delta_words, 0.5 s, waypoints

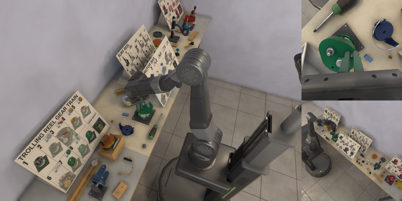R -62 907 694, 0 100 0, -82 0 -57, 8. Base. Camera 1822, 0 77 64, 100 0 0

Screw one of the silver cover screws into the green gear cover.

R right 0 cw 62 close 8 B500500500
